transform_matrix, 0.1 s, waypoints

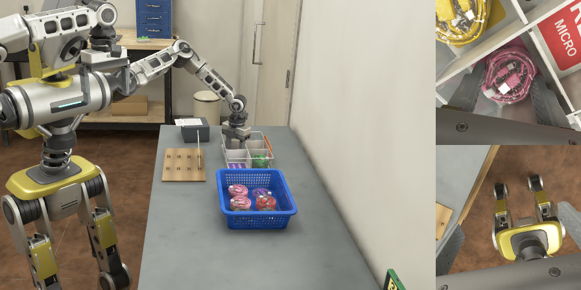R 278 22 419, 0 0 -100, 0 -100 0, 110. L 210 643 26, -1 0 -100, 100 7 -1, 52. Base. Camera 1290 -627 805, -62 67 -41, 72 69 4
right matrix: 1.000 0.000 0.001 0.278 0.000 -1.000 0.001 0.022 0.001 -0.001 -1.000 0.419; gripper: 0.110
left matrix: -0.074 0.997 -0.007 0.210 0.997 0.074 -0.003 0.643 -0.002 -0.007 -1.000 0.026; gripper: 0.052
base: 0.000 0.000 0.000

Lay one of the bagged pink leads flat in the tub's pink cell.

right matrix: 1.000 0.000 0.001 0.279 0.000 -1.000 0.001 0.022 0.001 -0.001 -1.000 0.420
left matrix: -0.076 0.997 -0.001 0.210 0.997 0.076 -0.003 0.643 -0.003 -0.001 -1.000 0.021; gripper: 0.065
base: -0.001 0.000 0.000
